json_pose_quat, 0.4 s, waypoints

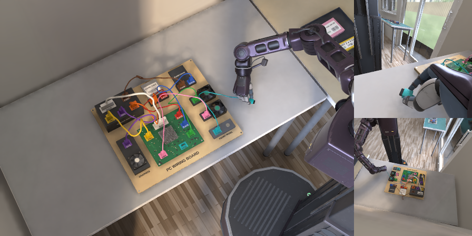R 383 -160 44, -46 -4 -89, -19 98 5, 7, tips 14 25 105, 13 51 106, 6 38 53, -8 35 48, -18 34 44. Base. Camera 248 655 1583, 20 -35 -92, -83 -56 3
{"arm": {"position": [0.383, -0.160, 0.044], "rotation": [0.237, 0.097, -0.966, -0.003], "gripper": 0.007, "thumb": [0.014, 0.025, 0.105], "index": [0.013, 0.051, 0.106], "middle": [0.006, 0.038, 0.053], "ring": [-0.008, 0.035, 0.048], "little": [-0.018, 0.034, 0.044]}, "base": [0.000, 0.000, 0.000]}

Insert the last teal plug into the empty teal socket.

{"arm": {"position": [0.384, -0.142, 0.117], "rotation": [0.089, 0.071, -0.993, 0.020], "gripper": 0.000, "thumb": [0.015, 0.036, 0.102], "index": [0.014, 0.040, 0.102], "middle": [0.006, 0.038, 0.052], "little": [-0.018, 0.035, 0.043]}}
